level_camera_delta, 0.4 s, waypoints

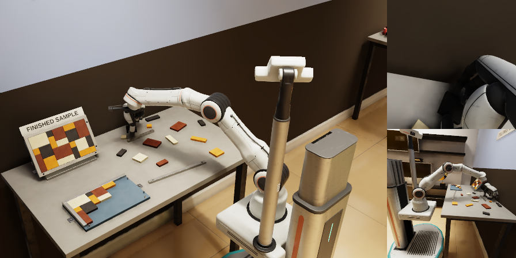R -302 1126 1854, -1 100 5, -23 -5 97, 30, tips 23 31 157, 23 102 158, 9 62 105, -14 57 94, -30 55 84. Base. Camera 1982, 1 52 86, 100 -2 0

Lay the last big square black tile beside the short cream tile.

R500509500500499500496t499503501i500495497m500500500r500500500l500500499 B500500500
